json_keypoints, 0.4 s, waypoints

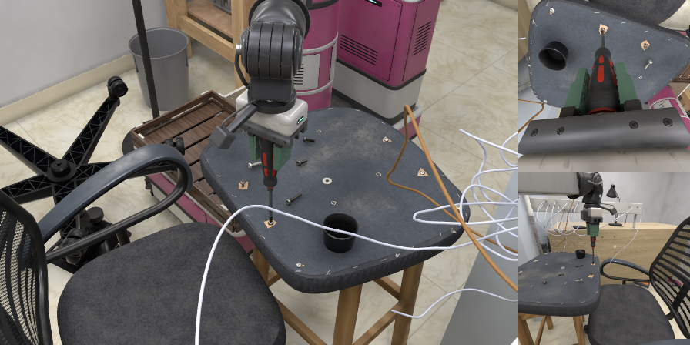R 573 557 827, 0 -1 -100, 26 -96 1, 30. Camera 1015 1031 1399, -48 -55 -69, -75 67 -1
{"arm": {"points": [573.7, 558.4, 947.1, 566.7, 581.0, 826.8, 579.9, 532.7, 827.4]}}

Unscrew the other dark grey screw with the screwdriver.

{"arm": {"points": [574.4, 558.8, 940.4, 565.2, 562.0, 820.3, 584.1, 555.5, 820.4]}}
